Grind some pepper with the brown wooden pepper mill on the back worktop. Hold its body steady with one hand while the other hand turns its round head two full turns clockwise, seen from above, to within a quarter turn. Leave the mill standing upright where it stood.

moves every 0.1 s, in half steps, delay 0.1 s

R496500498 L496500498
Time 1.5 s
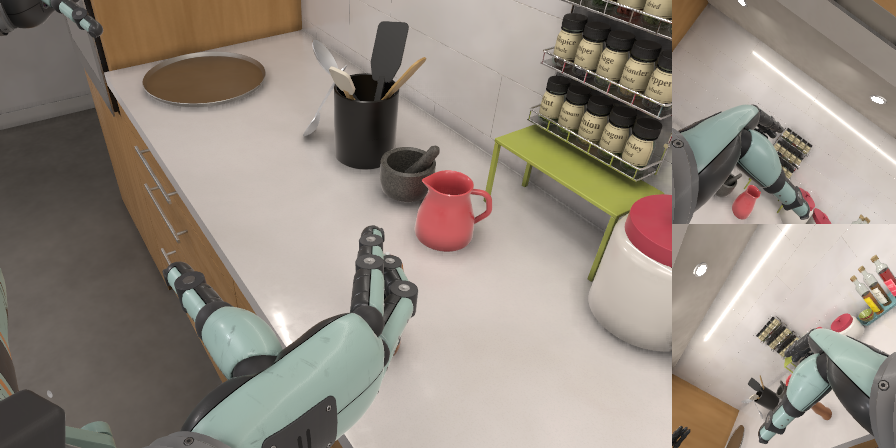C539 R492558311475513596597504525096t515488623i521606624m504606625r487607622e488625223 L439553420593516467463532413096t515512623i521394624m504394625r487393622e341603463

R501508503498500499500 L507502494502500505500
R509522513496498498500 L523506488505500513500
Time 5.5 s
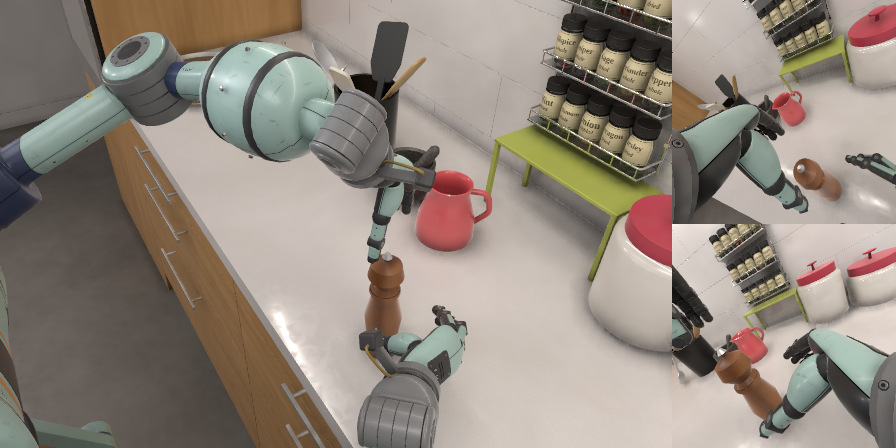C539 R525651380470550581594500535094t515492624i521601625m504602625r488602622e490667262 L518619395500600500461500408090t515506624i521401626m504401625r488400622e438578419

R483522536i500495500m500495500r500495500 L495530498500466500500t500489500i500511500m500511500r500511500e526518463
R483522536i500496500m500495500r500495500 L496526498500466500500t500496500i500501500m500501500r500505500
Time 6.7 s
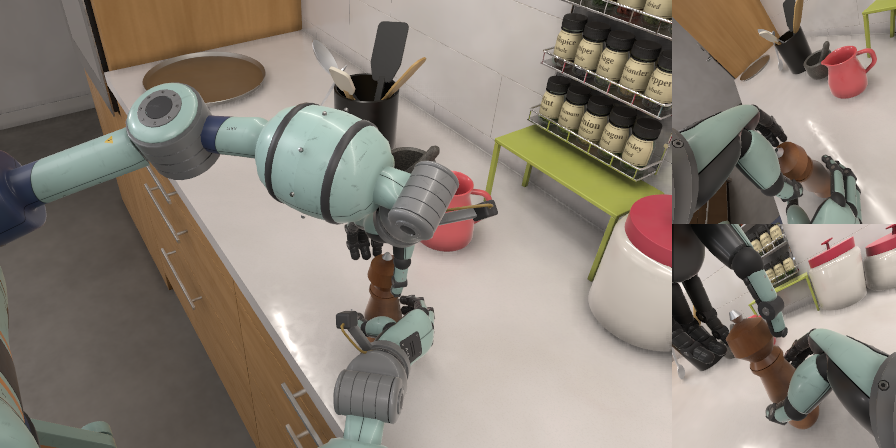C539 R519660394470550581594500535059t515510624i521585626m504584625r488584622e487674275 L517637395499600500537501407063t515492625i521414626m504414625r488413622e448587401

Rt500504500i500496500m500495500r500495500 L494500499500478500500
R498498499t500504500i500495500m500495500r500495500 L492498499500488500500e512520464
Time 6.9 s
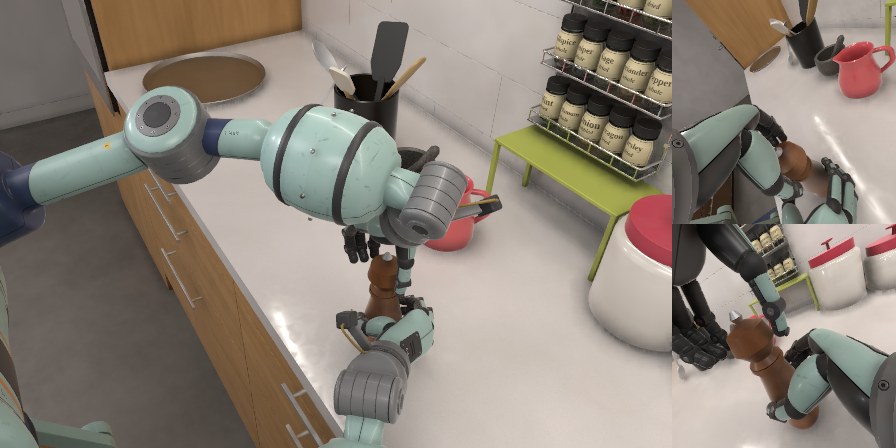C539 R519660394470550581594500535054t515513624i521583626m504581625r488581622e487674275 L517637395500600500547500412063t515492625i521414626m504414625r488413622e449586397

Rt500499500i500495500m499500500r500495500
Ri500495500m500501500r500495500
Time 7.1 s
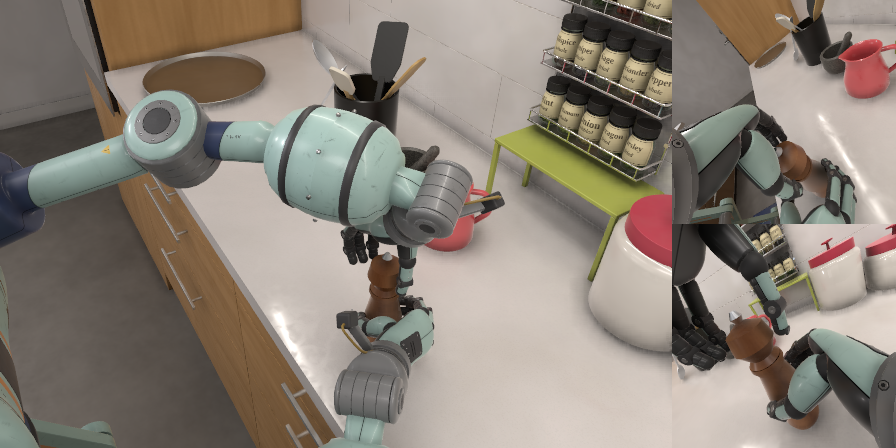C539 R519660394470550581594500535051t515513624i521580626m504580626r488578622e487674275 L517637395500600500550500413063t515492625i521414626m504414625r488413622e449586395

Ri500495500r500495500
Ri500495500r499500500 Lt500499500m500502500r500502500
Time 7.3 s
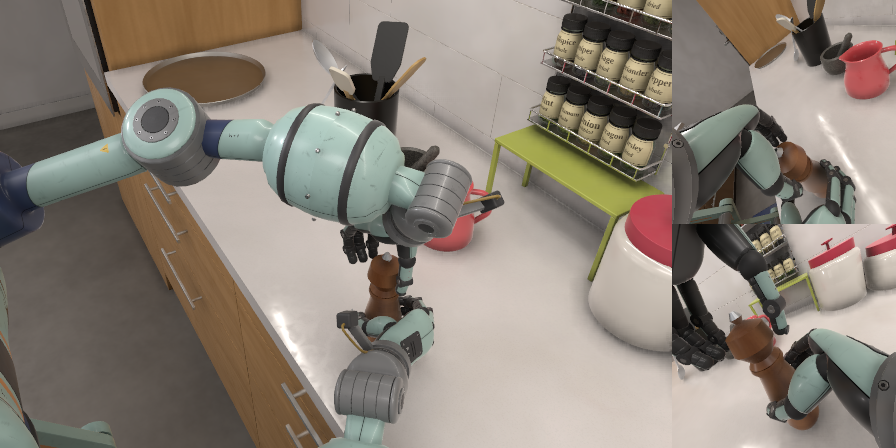C539 R519660394470550581594500535052t515512624i521577626m504581625r488575622e487674275 L517637395500600500550500413063t515492625i521414626m504414625r488413622e449585395

Rt500507500i500497500m500498500r500499500 Lt500496500i500504500m500505500r500505500
Rt501522497i500491498m500494499r500498499 Lt500493500i500507500m500508500r500508500
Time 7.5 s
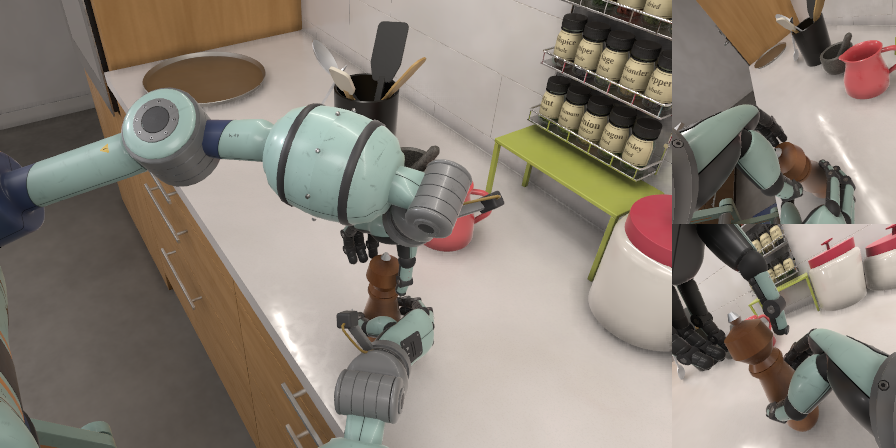C539 R519660394470550581594500535052t515511624i521575626m504581626r487575622e487674275 L517637395500600500550500413063t515492625i521414626m504415625r488414622e449585395

Rt502535492i500484496m500490498r501495499 L492502499500502500500t500490500i500510500m500510500r500510500
Rt502537490i499481495m500490497 Lt500489500i500511500m500511500r500511500
